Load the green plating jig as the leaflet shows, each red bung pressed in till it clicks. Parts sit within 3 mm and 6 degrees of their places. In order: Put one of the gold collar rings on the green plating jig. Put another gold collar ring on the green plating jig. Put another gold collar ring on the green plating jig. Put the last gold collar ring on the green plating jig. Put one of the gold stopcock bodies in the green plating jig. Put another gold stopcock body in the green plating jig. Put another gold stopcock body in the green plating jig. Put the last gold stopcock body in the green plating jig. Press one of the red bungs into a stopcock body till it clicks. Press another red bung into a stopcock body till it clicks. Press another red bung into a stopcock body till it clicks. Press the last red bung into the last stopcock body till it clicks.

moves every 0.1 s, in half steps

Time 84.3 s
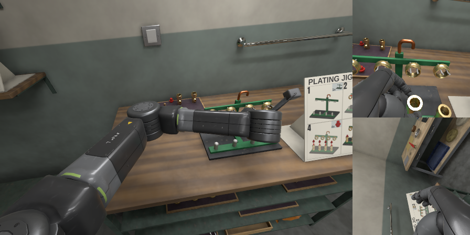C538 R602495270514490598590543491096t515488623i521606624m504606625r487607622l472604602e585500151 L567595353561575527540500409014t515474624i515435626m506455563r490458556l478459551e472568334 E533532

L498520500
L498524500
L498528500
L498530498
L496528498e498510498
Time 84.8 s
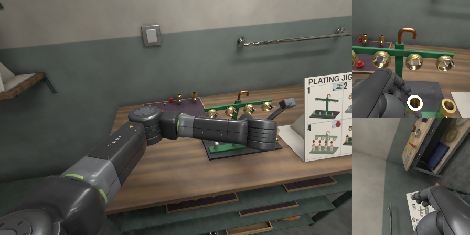C538 R602495270514490599590543491096t515488623i521606624m504606625r487607622l472604602e585500151 L567601353561575527540500409014t515474624i515435626m506455563r490458556l478459551e471572333 E533532

L498518498
hold
hold
hold
L498498500t501493499i501507498
L498500500t500501500i500501500
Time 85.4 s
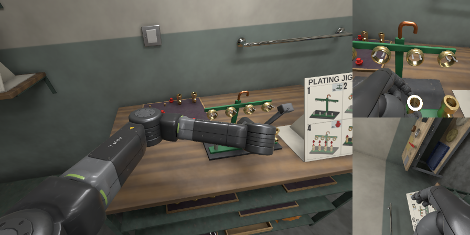C538 R602495270514490599590543491096t515488623i521606624m504606625r487607622l472604602e585500151 L567604353561575527540500409014t514474624i515434626m506455563r490458556l478459551e471573333 E533532

Li500499500
Lt500502500i500499500
Lt500502500i500498500
Lt500503500i500498500
Lt500504500i500493499m500501504r500501504l500500502
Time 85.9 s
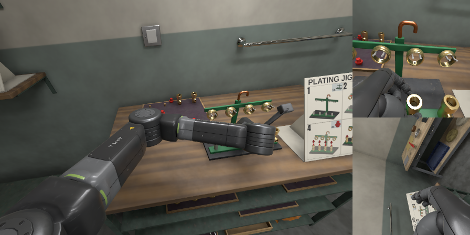C538 R602495270514490598590543491096t515488623i521606624m504606625r487607622l472604602e585500151 L567604353561575527540500408020t514478624i515431626m506455564r490458556l478459551e471573333 E533532

Lt500499500i500497499m500501506l500501503
L498478500t501504500i501494500m500501507
L496452500t501502500i500498500m500500506r500501505l501502503
L482424499t501506500i500495500l501502503e487462509
L464408500500502500500m500500503r500500504l501502503e471452512
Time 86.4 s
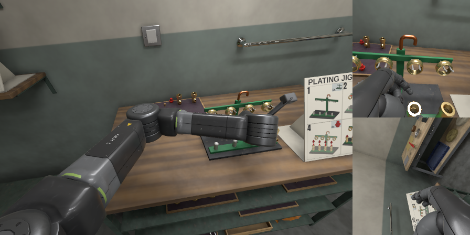C538 R602495270514490598590543491096t515488623i521606624m504606625r487607622l472604602e584500151 L565595353561575527540500408028t515483624i515423625m506457573r490460564l479462556e471569334 E533532

L448398501r500500502l500500502e457448513
L440396500500502500500r500500502e451450511
L433404510500502500500l500500501e443456509
L429414522l500500502e434462506
L420432539500502500500e420472501
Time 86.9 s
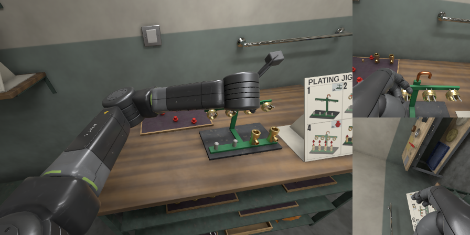C538 R602495270514490599590543491096t515488623i521606624m504606625r487607622l472604602e585500151 L550571357562574526539500408030t515485624i515422625m506457574r490460566l478462559e458558337 E533532

L415454551500504500500l500499501e410484497
L410474565e404498492
L409488575500502500500e407504488
L415502579e413508483
L417510581500502500500
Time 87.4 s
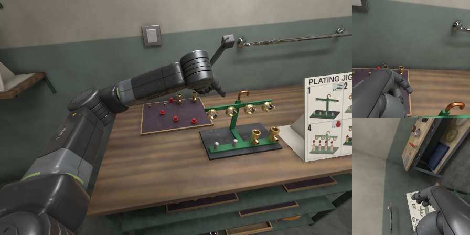C538 R602495270514490599590543491096t515488623i521606624m504606625r487607622l472604602e585501151 L529568375562574524537500407030t515485624i515422625m506457574r490460566l478461560e436557336 E533532

L421518579
L423524582500502500500
L425526586
L429530586500502498500e455510481
L435534584e469510486
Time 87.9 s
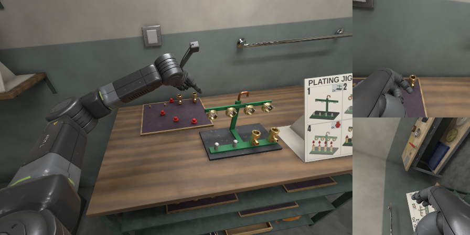C538 R602495270514490599590543491096t515488623i521606624m504606625r487607622l472604602e585500151 L512574396563574523535499406030t515485624i515422625m506457574r490460566l478461560e422560331 E533532

L437538584502502500500e477510489
L441544587e488512493
L445550587500502500500
L451556587
L457558586
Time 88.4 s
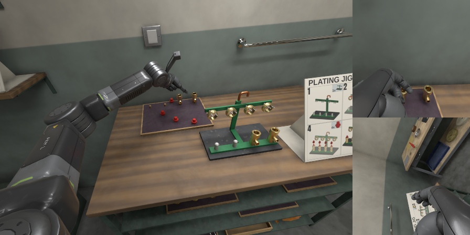C538 R602495270514490599590543491096t515488623i521606624m504606625r487607622l472604602e585500151 L499587418563574522533499406030t515485624i515422625m506457574r490460566l478461560e420563330 E533532

L461560586502502500500
L463556580
L472550562
L482542541
L493526520
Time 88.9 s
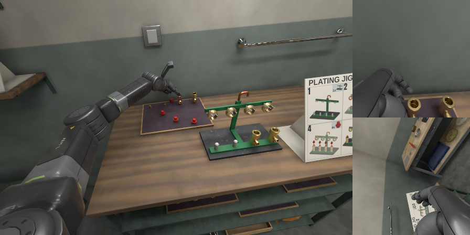C538 R602495270514490599590543491096t515488623i521606624m504606625r487607622l472604602e585500151 L492599434564574521532500405030t515485624i515422625m506457574r490460566l478461560e428568333 E533532

hold
hold
L502498496500500500500
hold
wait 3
L504496498
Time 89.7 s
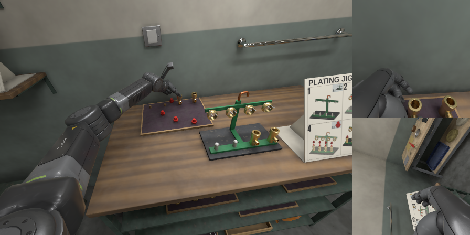C538 R602495270514490599590543491096t515488623i521606624m504606625r487607622l472604602e585500151 L492600435564574521532500405030t515485624i515422625m506457574r490460566l478461560e429569333 E533532

hold
L504496498
hold
hold
L502508506
L503518514
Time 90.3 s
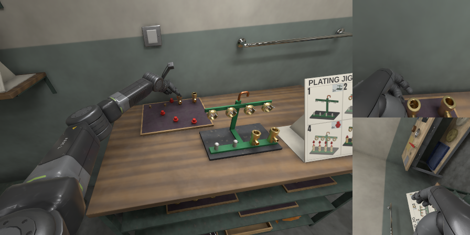C538 R602495270514490599590543491096t515488623i521606624m504606625r487607622l472604602e585500151 L493601435564574521532500405030t515485624i515422625m506457574r490460566l478461560e430569333 E533532

L503524514
L504520508t500497500i500503500
L500518500t500495500i500505500
L500516498
L500508498t500496500i500504500
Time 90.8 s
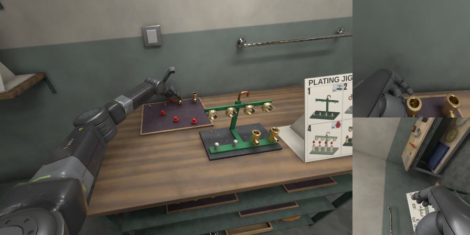C538 R602495270514490599590543491096t515488623i521606624m504606625r487607622l472604602e585500151 L493606437564574521532500405025t515481624i515426625m506457574r490460566l478461560e433571333 E533532

Lt500497500i500504500
Lt500497500i500504500
Lt500497500i500504500
Lt500496500i500504500
Li500504500
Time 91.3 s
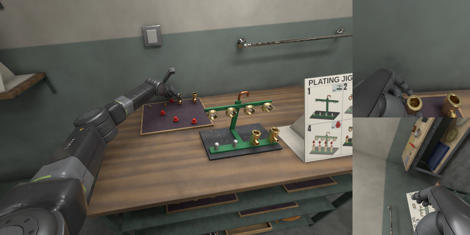C538 R602495270514490599590543491096t515488623i521606624m504606625r487607622l472604602e585500151 L493607437564574521532500405017t515476624i515431625m506457574r490460566l478461560e433572334 E533532

Lt500496500i500505500
Lt499500500i500501500
Lt500495499i501506499m500500499r500500499l501500499
Lt500490498i501510497m500500497r500500497l501500497
Lt501487497i502513496
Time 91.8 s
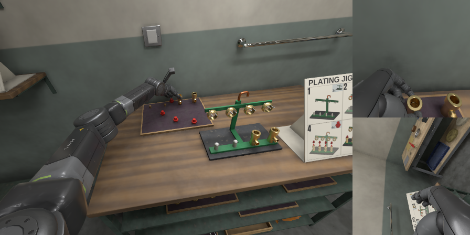C538 R602495270514490599590543491096t515488623i521606624m504606625r487607622l472604602e585500151 L493607437564574521532500405015t515475624i515433626m507457574r490460565l479461559e433571334 E533532

L500486498t501488497m500500497r500500497l501500497
L500462498t501487497m500500497r500500497e494480502
L505446482i501512497m500500497l500500498e476474499
L515446453t502487497m500500497r500500497l500500498
L523462419
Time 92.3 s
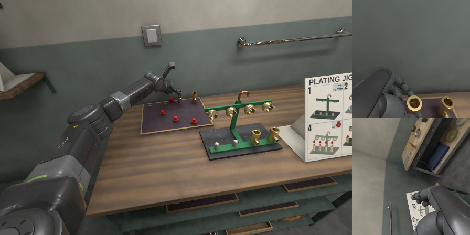C538 R602495270514490599590543491096t515488623i521606624m504606625r487607622l472604602e585500150 L494599433564574521532500405014t514474624i515433625m507457568r491460560l479461554e429568333 E533532

L528474395t503487497m500500497r500499497l500499498
L533486384
L535488382m500500497l500499498
L535490382m500499498r499499499
L535490382e463492480
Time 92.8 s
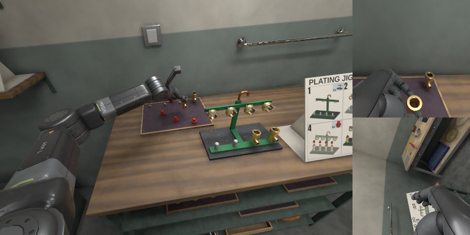C538 R602495270514490599590543491096t515488623i521606624m504606625r487607622l472604602e585500151 L501595406563574522533500405014t515474624i515433625m507456564r490459557l479460552e414567327 E533532

L537490382
L537488380m500499499r500499499l500499499
L535490382
L537492384
L539490386
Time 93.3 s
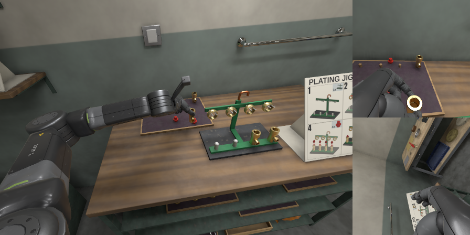C538 R602494270514490598590543491096t515488623i521606624m504606625r487607622l472604602e585500151 L508593377564574522533500405015t515474624i515433625m507455563r490458556l478458551e409567325 E533532

L545490386e523500515
L553490391
L564490396
L581492417
L601492446
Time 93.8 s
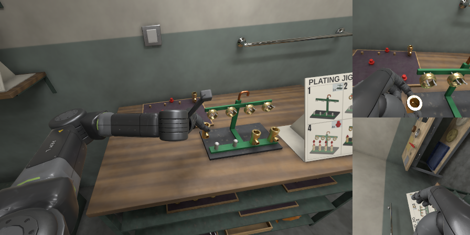C538 R602494270514490598590543491096t515488623i521606624m504606625r487607622l472604602e585500151 L518591353564574522532500405015t515474624i515433625m507455563r490458556l478458551e422569331 E533532

L613494479e624510539
L618496505500502500500e621502527
L601500516
L575510514
L544512509
